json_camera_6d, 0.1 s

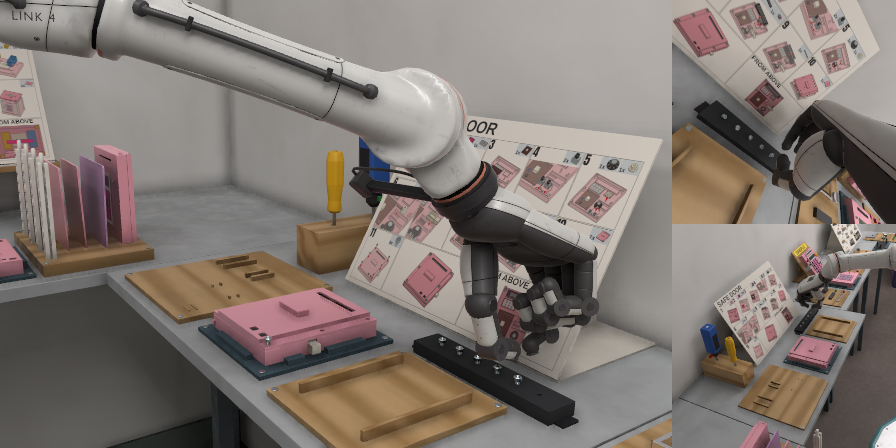R 199 143 752, 11 99 7, 83 -13 54, 1, tips 25 51 154, 25 83 157, 9 62 105, -14 58 94, -30 56 85. Base. Camera 362, 1 -97 -25
{"arm": {"position": [0.199, 0.143, 0.752], "rotation": [-0.542, 0.004, 0.840, 0.833, -0.129, 0.538], "gripper": 0.001, "thumb": [0.025, 0.051, 0.154], "index": [0.025, 0.083, 0.157], "middle": [0.009, 0.062, 0.105], "ring": [-0.014, 0.058, 0.094], "little": [-0.030, 0.056, 0.085]}, "base": [0.000, 0.000, 0.000]}

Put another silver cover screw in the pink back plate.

{"arm": {"position": [0.199, 0.146, 0.753], "rotation": [-0.542, 0.005, 0.840, 0.833, -0.129, 0.538], "gripper": 0.001, "thumb": [0.025, 0.051, 0.154], "index": [0.025, 0.083, 0.157], "middle": [0.009, 0.062, 0.105], "ring": [-0.014, 0.058, 0.094], "little": [-0.030, 0.056, 0.084]}, "base": [0.000, 0.000, 0.000]}
